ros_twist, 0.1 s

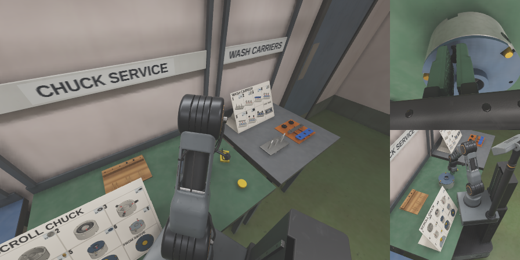R 184 -363 113, 0 0 -100, -30 95 0, 8. Base. Head -59 41. Camera -17 94 765, 39 -65 -65, -86 -51 0

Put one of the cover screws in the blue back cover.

twist: {linear: {x: 0.001, y: -0.004, z: -0.021}, angular: {x: 0.00, y: 0.00, z: 0.00}}
gripper: {position: 0.000}
cmd_vel: {linear: {x: 0.000, y: 0.000}, angular: {z: 0.00}}
head: {pan: 0.00, tilt: 0.00}
